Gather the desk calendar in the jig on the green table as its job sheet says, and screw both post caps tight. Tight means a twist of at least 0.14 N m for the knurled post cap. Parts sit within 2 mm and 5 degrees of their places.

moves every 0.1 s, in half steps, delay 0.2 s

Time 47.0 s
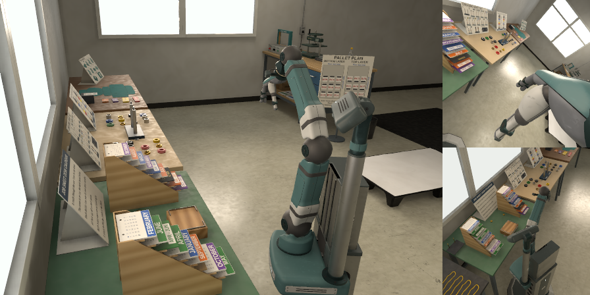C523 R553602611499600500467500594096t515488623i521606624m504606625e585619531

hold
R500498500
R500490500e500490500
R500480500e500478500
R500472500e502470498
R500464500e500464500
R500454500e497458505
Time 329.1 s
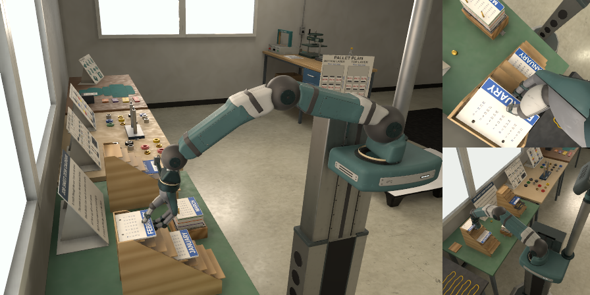C523 R450664486427566480562575521008t515535625i521559625m504556626e546563497

R504500502500500506500t502521492i499487495m500493496
R511500505497500516500
R518502508497500523500
R522500509495502528500
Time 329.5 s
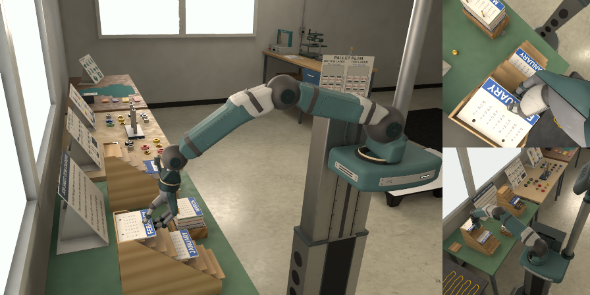C523 R450664486427565480562576521003t515538624i521556625m504555625e547562497

R524500510496502531500
R525500508496500531500
R527502509496500531500
R528502510496502531500
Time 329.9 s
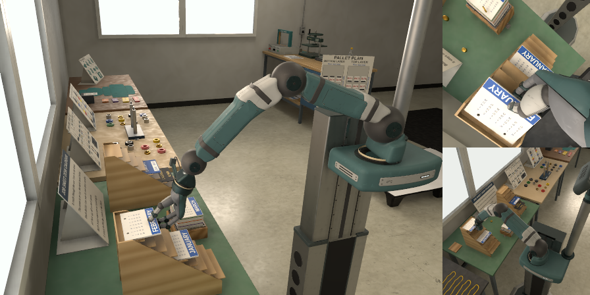C523 R453664487414546479543588517000t515539623i521555624m504554624e550553498

R536502513496502529500
R549502517496502524500
R564502523498502521500
R577502528499502519500
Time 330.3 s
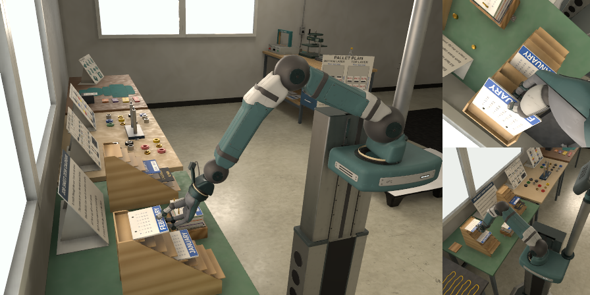C523 R460663490406525479522596514000t515540623i521554624m504554624e552549499

R587508530499504519500
R594518533497506516500
R594532533499506513500
R589546531500504506500
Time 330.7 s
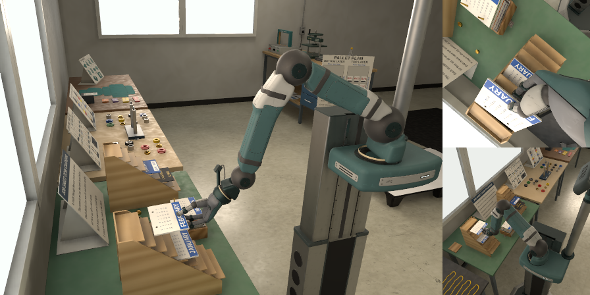C523 R473663494403512480510599513000t515539623i521554624m504554624e553546501

R586556532499506502500
R586560532499506502500
R587562530499506502500
R584560531500506500500
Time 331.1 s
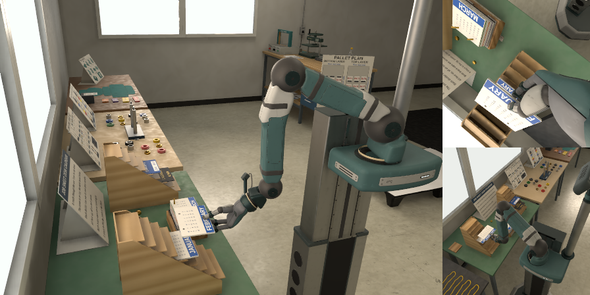C523 R496673502401505484503599511000t515539623i521554624m504554624e549553504

R584560531500506500500
R585560530500508500500
R577554528500508500500
R562542522500506500500
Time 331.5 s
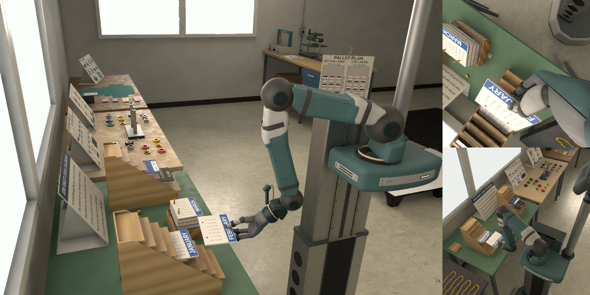C523 R515686509401505489504599511000t515539623i521554624m504554624e544569507

R539528515500504500500
R517512507
hold
hold
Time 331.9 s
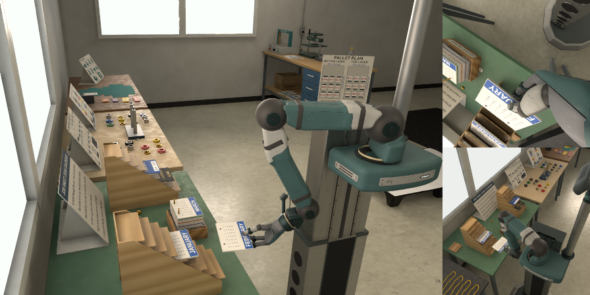C523 R528695514400505493504599511000t515539623i521554624m504554624e542584511

hold
Rt501518493m500496499 B494500500
B485500500
B474500500
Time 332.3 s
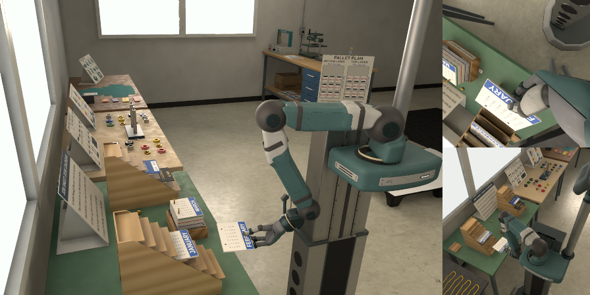C523 R529696514400505494504599511000t515539623i521554624m504554624e542584511

B463500500
B454500501
B447500501
B441500501
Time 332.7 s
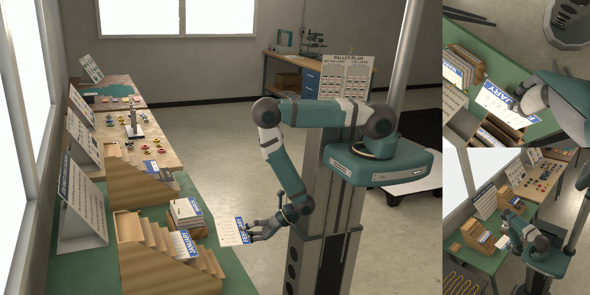C523 R526696522400505494504599511000t515540624i521554624m504554625e538584521

B436500500
B434500500
B434500500
B435500501
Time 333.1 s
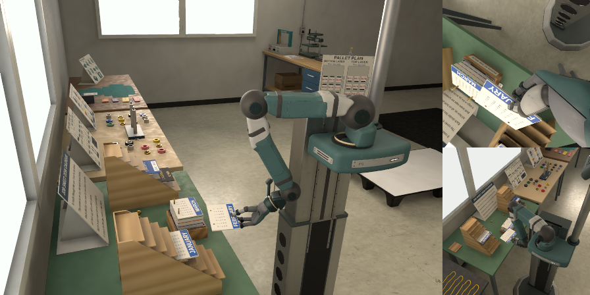C523 R517696548400505493504599511000t515540624i521554624m504554625e530584545

B438500501
B443500501
B451500500
B459500500
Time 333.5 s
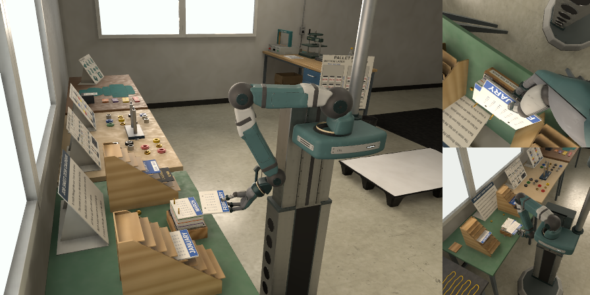C523 R508696575400505493504599511000t515540624i521554624m504554625e521584572

B468500500
B478500500
B490500500
hold
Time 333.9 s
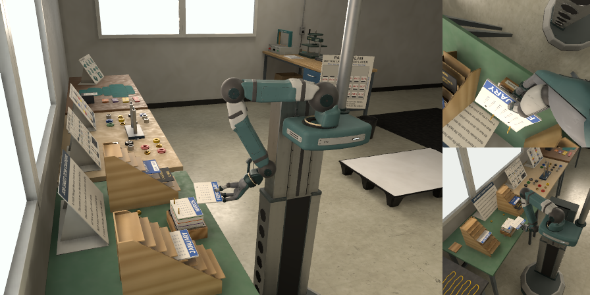C523 R502696591400505493504599511000t515540624i521554624m504554625e515584589

hold
hold
hold
hold
